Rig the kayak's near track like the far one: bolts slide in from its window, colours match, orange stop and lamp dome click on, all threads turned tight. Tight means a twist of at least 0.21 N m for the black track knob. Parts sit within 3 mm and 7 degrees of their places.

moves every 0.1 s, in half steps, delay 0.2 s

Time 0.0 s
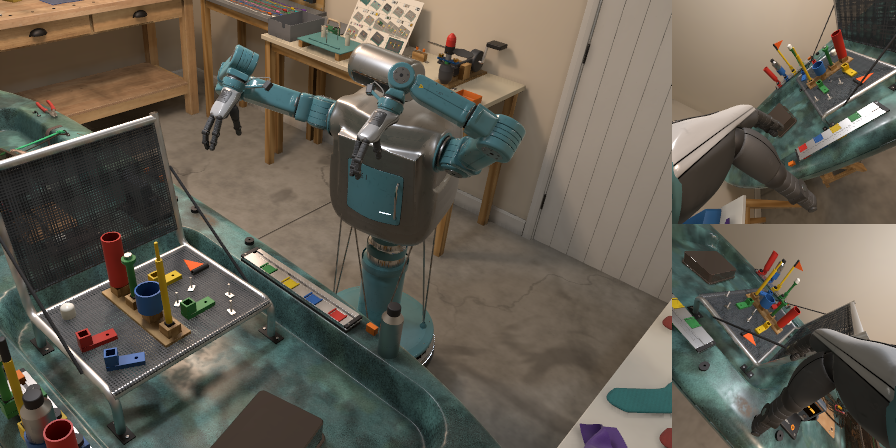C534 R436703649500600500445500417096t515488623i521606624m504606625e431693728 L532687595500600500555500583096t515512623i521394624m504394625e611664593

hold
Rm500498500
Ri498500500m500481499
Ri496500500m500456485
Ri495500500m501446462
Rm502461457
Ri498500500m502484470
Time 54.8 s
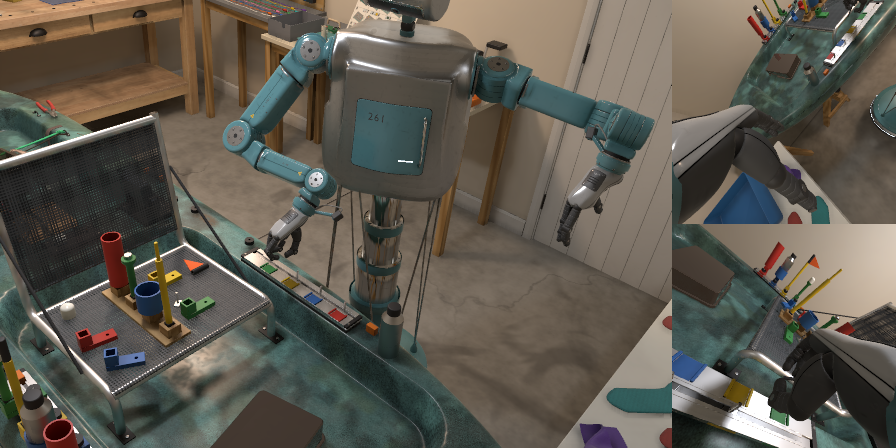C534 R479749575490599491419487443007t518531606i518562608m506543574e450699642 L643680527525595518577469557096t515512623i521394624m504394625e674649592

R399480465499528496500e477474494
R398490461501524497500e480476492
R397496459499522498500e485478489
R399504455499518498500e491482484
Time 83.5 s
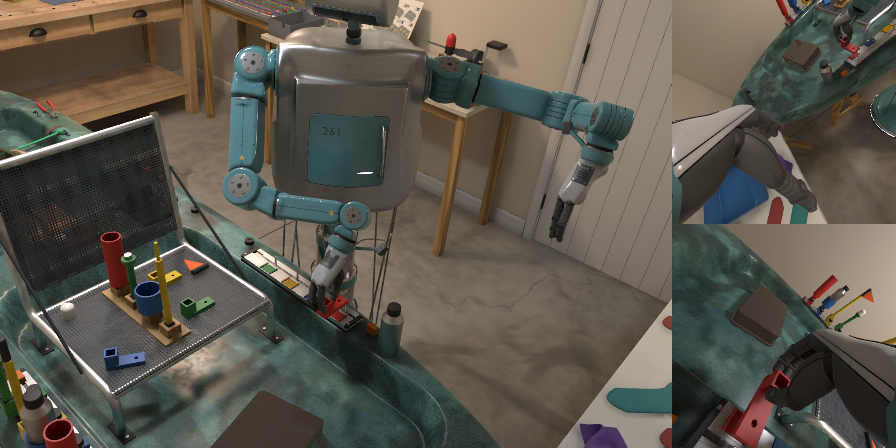C534 R510749532500600500433500426023t515523624i524561626m507561625e459700576 L638680533519595524559469575096t515512623i521394624m504394625e650649604

hold
R508500510498500501500
R516500522497500499500
R519502523497500499500
R515504518
R510506511
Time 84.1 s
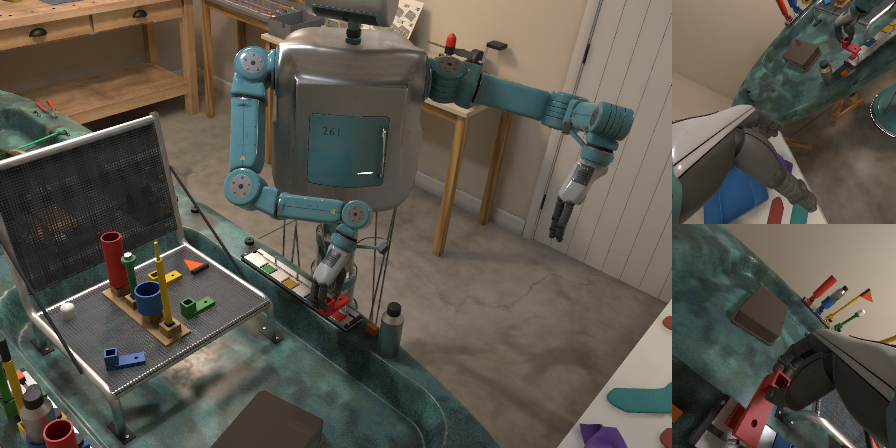C534 R512749535500600499433499426023t515523624i524561626m507561625e461701578 L638680533519595524559469575096t515512623i521394624m504394625e650649604

R506506506
R503508501
R500510500
R500510500
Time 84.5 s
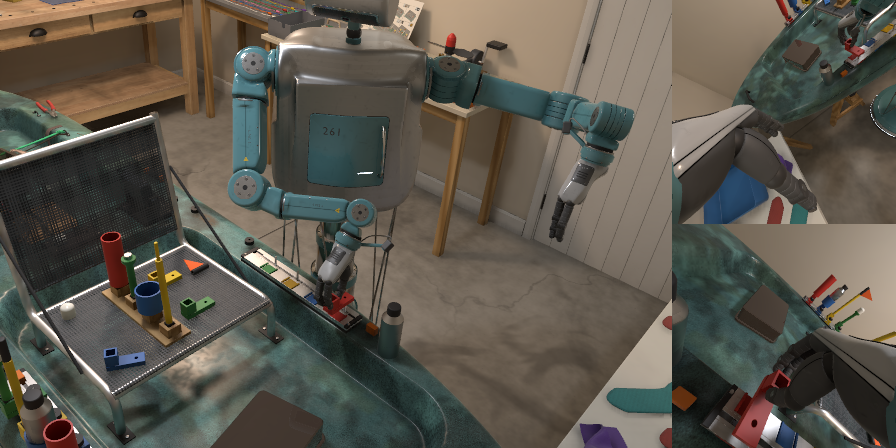C534 R514750537500600499433499426023t515523624i524561626m507561625e462701578 L638680533519595524559469575096t515512623i521394624m504394625e650649604

R500510500
hold
hold
hold
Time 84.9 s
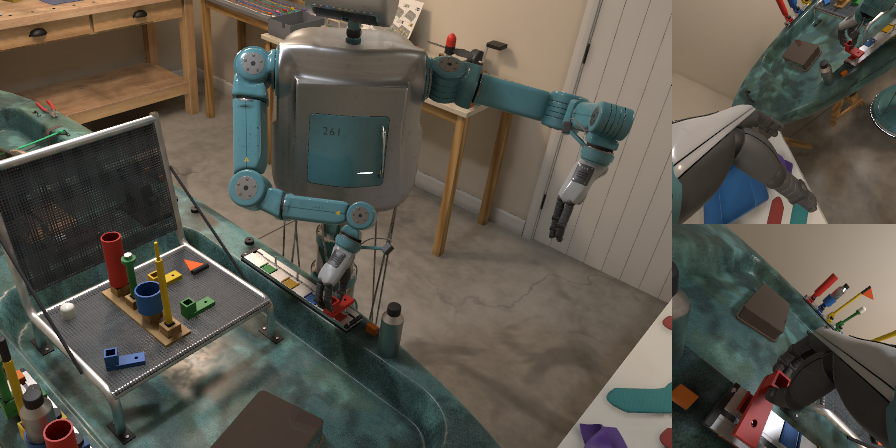C534 R514753537500600499433499426023t515523624i524561626m507561625e462702579 L638680533519595524559469575096t515512623i521394624m504394625e650649604

R498508501
R498516501499500503500
R500520500
R503520501e504500499
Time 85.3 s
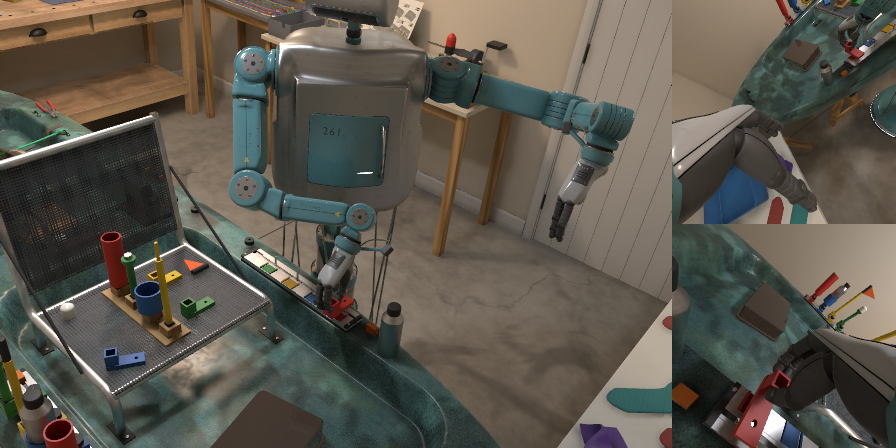C534 R514754537500600499433499426023t515523624i524561626m507561625e462702579 L638680533519595524559469575096t515512623i521394624m504394625e650649604

R500518500
R500514500
R500510500
Rt500511498i499494498m500496499
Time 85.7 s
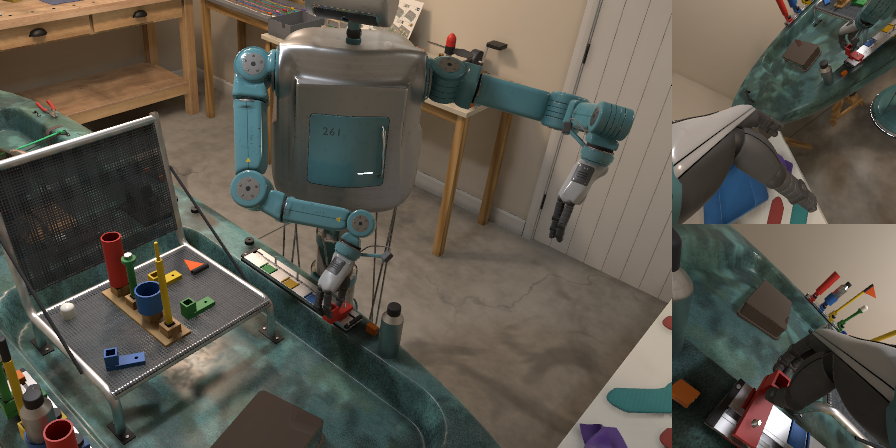C534 R514758537499600498433498426023t515523624i524561626m507561625e463702580 L638680533519595524559469575096t515512623i521394624m504394625e650650604

hold
Rt501513497i499493497m499495498
Rt501508499i499496499m499497499
Rt500503500i500499500m500499500
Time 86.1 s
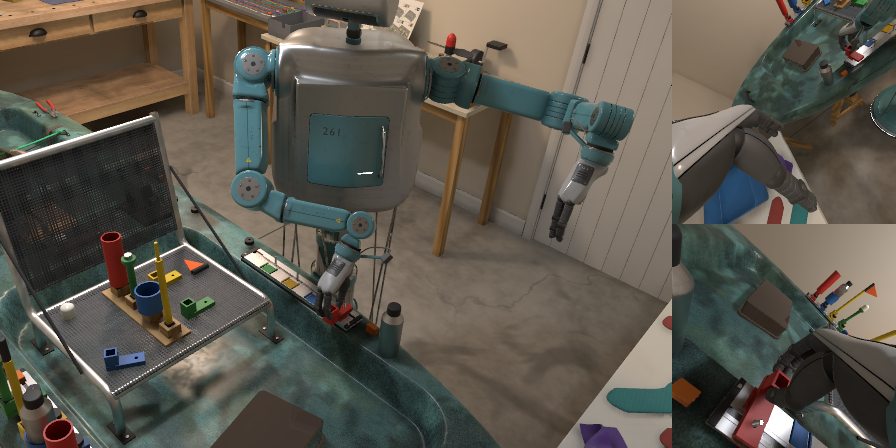C534 R514759537499600498433498426023t515523624i524561626m506561625e463703580 L638680533519595524559469575096t515512623i521394624m504394625e650650604

Rt500499500i500501500m501501500
Rt500499500i500501500m501501500
Rt500498500i500502500m500502500
Rt500498500i500502500m500503500
Rt500495500i500507500m500507500
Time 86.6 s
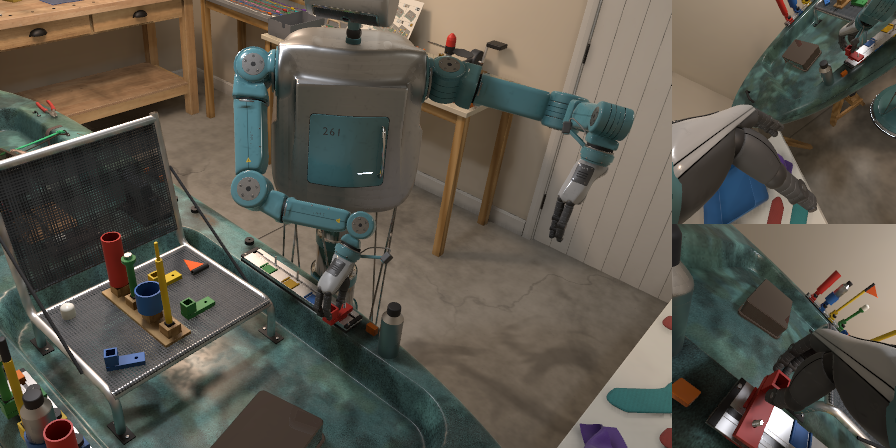C534 R514759537499600498433498426027t515521625i524563626m507563626e463703580 L638680533519595524559469575096t515512623i521394624m504394625e650650604

Rt500492500i500514500m500513500
Rt500495500i500511500
Rt500499500
Rt500502500
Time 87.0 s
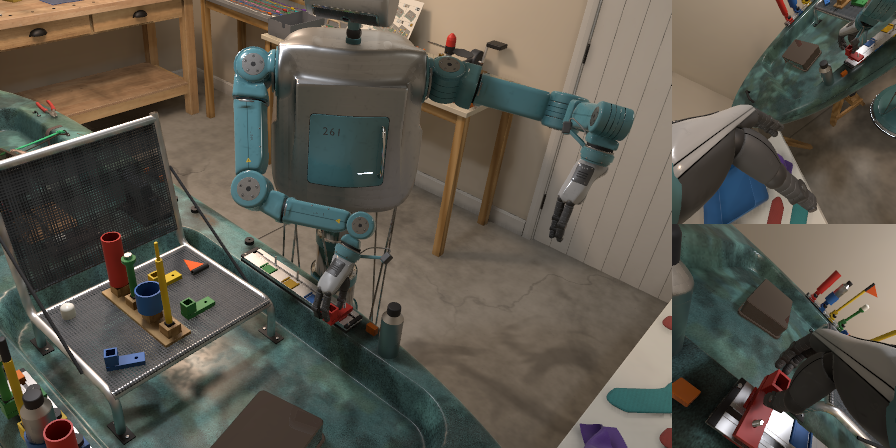C534 R514759537499600498433498426045t515515625i524575626m507575626e463703580 L638680533519595524559469575096t515512623i521394624m504394625e650650604

hold
R500496500
R500484500
R500468500t500501500
R498454501500494500500
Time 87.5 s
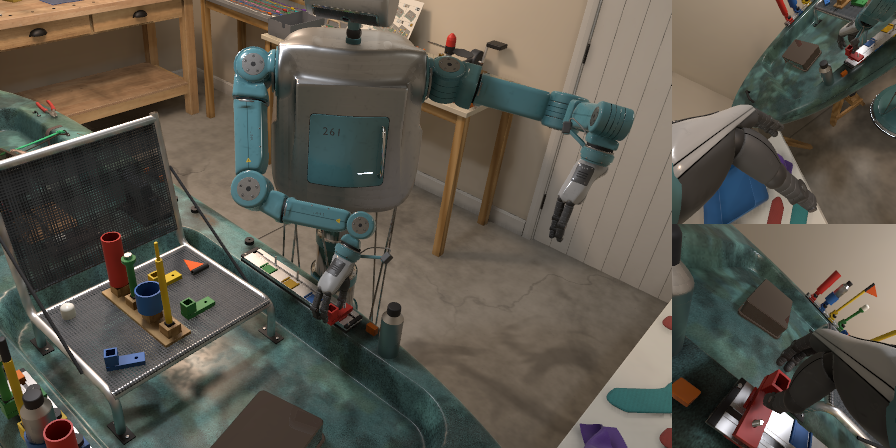C534 R514759537499600498433498426045t515516625i524576626m507577626e463703580 L638680533519595524559469575096t515512623i521394624m504394625e650650604

R493442498500486500500
R480438490500476500500
R466438482500468500500e436470474
R451444475500464500500e419464475
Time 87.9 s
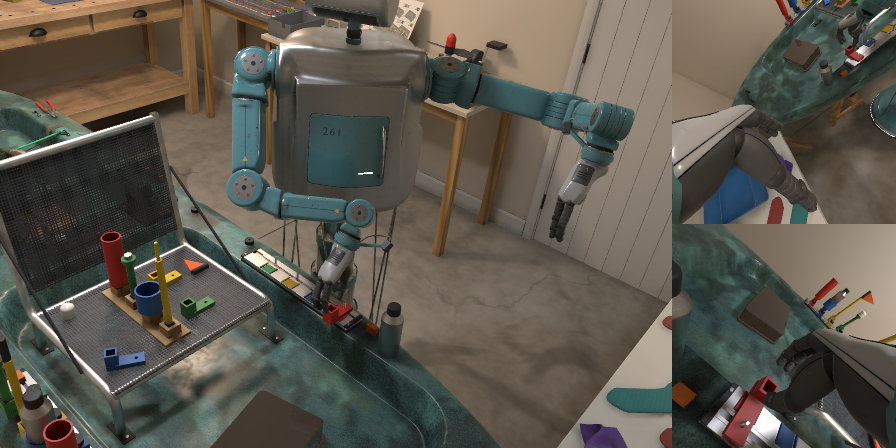C534 R513747537499600498438498421044t515517625i524576626m507577626e457700577 L638680533519595524559470575096t515512623i521394624m504394625e650650604

R436450469498464501500e405462483
R423458463498466501500e396458494
R414462460500466500500e391452504
R409468458500468500500e391448517
